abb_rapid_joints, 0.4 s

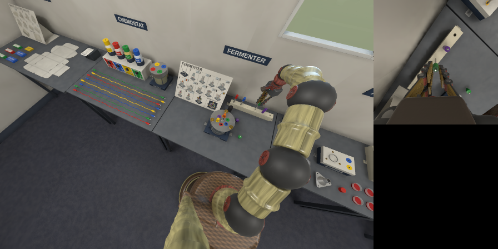R joints 5 43 21 58 0 57 47, 776 -70 935, 0 0 -100, -79 -62 0, 16. Torso joints 252. Base. Camera 39 215 1722, 40 17 -90, 40 -92 0
MoveAbsJ [5.4,42.9,21.4,58.5,-0.2,57.0,46.7], vmax, fine, tool0;
g_MoveTo 16.1;
Set_torso [251.7];
Set_base [0.0,0.0,0.0];

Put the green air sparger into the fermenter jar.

MoveAbsJ [4.4,36.2,20.4,62.0,-0.4,61.4,51.3], vmax, fine, tool0;
g_MoveTo 10.4;
